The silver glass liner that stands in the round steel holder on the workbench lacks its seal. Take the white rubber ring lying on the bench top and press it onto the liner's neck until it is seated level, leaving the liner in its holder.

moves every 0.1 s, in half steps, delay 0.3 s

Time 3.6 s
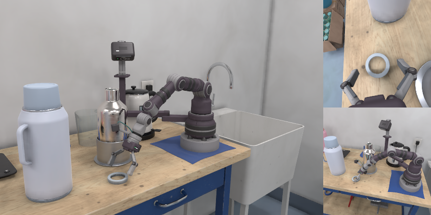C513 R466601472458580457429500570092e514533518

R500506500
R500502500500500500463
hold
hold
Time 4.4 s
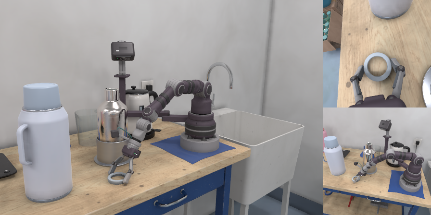C513 R466605471458580457429500570067e513538517

R500458502500506500500
R500428506500512498500
R498404510500514498500
R499384518500516498500
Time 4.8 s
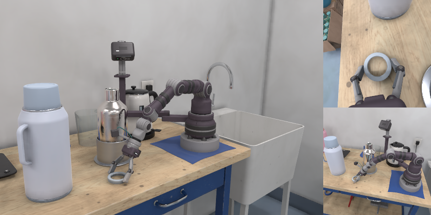C513 R466604471458580458429500571067e513538517

R497372524500516498500
R499366528500514500500
R497364530500514502500
R498364532498512502500
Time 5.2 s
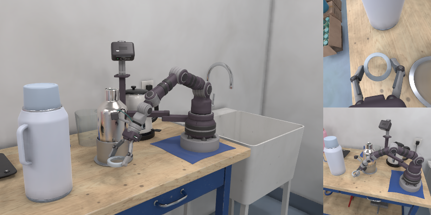C513 R466588473456581461435501576067e516527519

R496366536498512504500
R494366540498510504500
R492368544500512506500
R489372555500512506500
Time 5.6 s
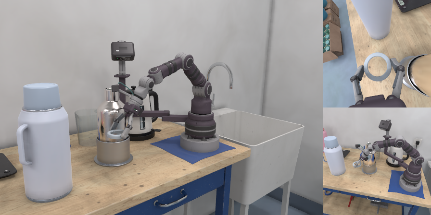C513 R465566478453580464441501580067e521515525

R485380565498514504500
R474394579498518504500
R465414594498522502500
R457442600500524500500
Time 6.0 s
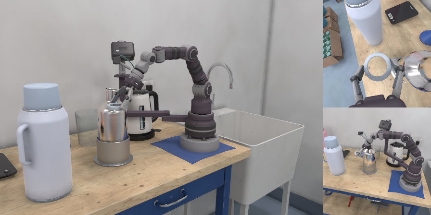C513 R464545486448579467446500584067e525507532

R453470600502524498500
R456490588502520496500
R462502576502516496500
R473508557502512496500
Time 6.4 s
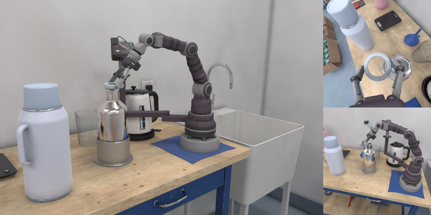C513 R459532501444578472456500590067e526504538

R480508541502508496500
R489506525
R494502510502502498500
hold
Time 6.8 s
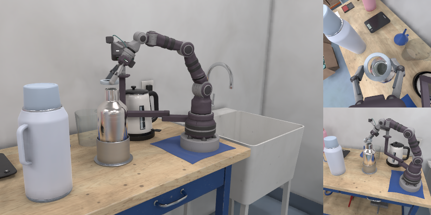C513 R453532513444580478464500593067e523504542

hold
R500500500
hold
R504502498498500504500
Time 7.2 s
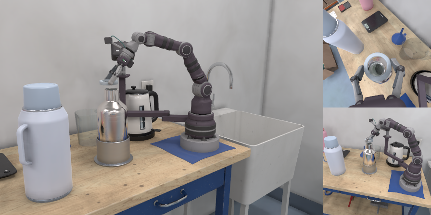C513 R452532515444580479465500594067e522504542

R512506495496500510500
R518510495495500514500
R520514495493500516500
R518516497493500514500
R512516499495500512500
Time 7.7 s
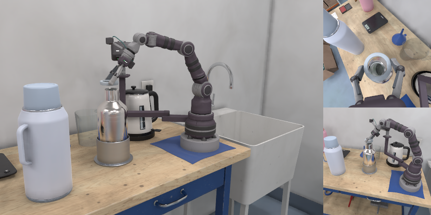C513 R453532515442578479465500594067e523503542

R508516500496500510500
R502514500
R498512498500500500500
R496510498504500496500
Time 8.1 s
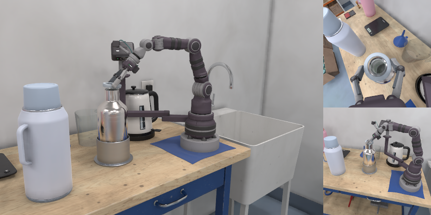C513 R456535514436573476465500594067e530501544

R496508498506500490500
R496508498505500486500
R496510498505500482500
R498510500505500484500
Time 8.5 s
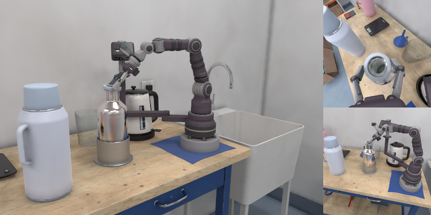C513 R456537514435573476465500594067e530500544

R500508502505500488500
hold
R500504500502500496500
hold
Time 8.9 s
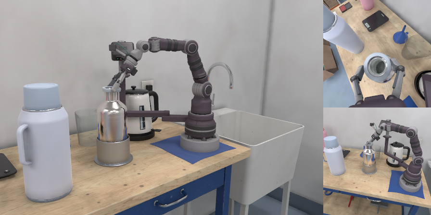C513 R455538514442579478465500594067e527502542

hold
hold
R500502500500500500511
hold
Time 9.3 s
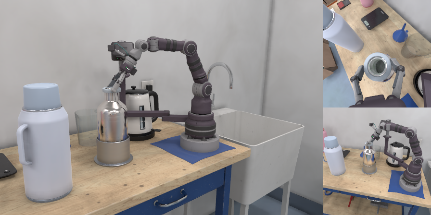C513 R455539514444580479465500594067e526503542

hold
hold
R500498498
R500494498500500498500
R500490500502500496500
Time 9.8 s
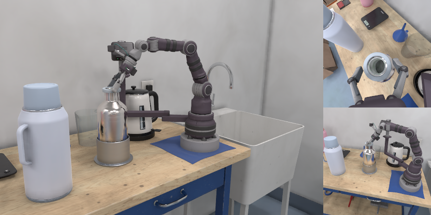C513 R455539514444580479465500594078e526503542

R500482500502500494500
R500474500504500492500
R500474498504500492500
R500480500504500492469
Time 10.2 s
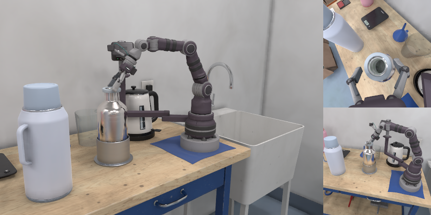C513 R455538514445581479465500594078e525503542

R500490500504500494500
R500496500502500496500
R500502500
R500504500
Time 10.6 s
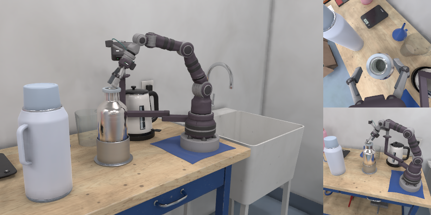C513 R455534514448584481465500594078e522504541

R500508500
R500510500
R500512500
R498514500
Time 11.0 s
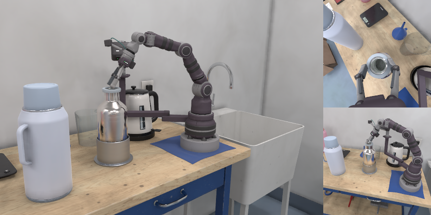C513 R455534514450585482465500594048e521505541

R498518500
R498520498
R498520498
hold
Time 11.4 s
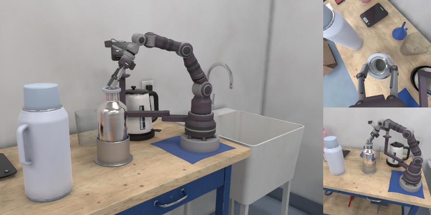C513 R455535514449584481465500594048e522505541

R498518500502500496497
hold
hold
hold
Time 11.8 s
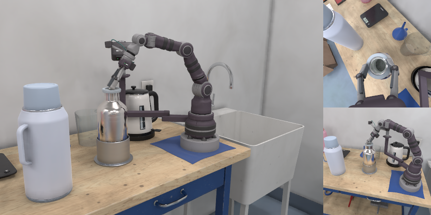C513 R455535514449584481465500594049e522504541

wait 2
R500500500
R506480504502500498540
R518464507500500498540
R535450514500500500540
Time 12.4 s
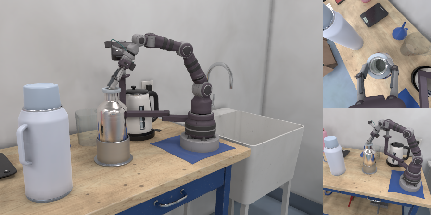C513 R455535514449584481465500594048e522504541

R553446521500500500540
R563448525
R559458523
R547470518
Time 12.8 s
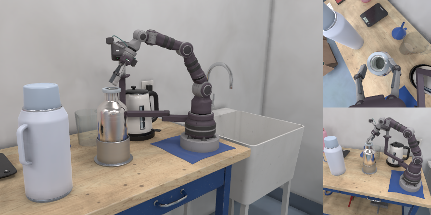C513 R458531514450585481465500594060e523504542

R529482513
R514492505
hold
R502500500
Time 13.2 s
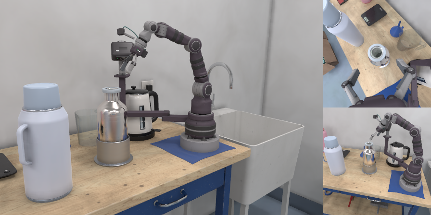C513 R467524518450585481465500594092e531500546

hold
hold
hold
hold
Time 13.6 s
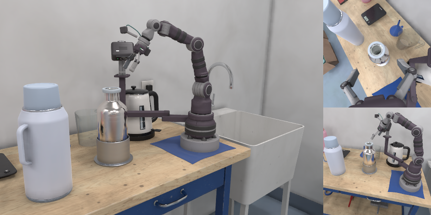C513 R469523519450585481465500594092e533499546

hold
hold
hold
hold
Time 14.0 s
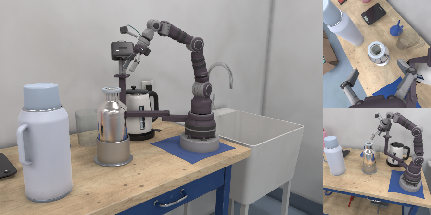C513 R469523519450585482465500594092e533499546

hold
hold
hold
hold
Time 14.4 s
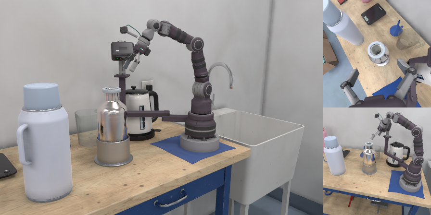C513 R469523519450585482465500594092e533499546

done
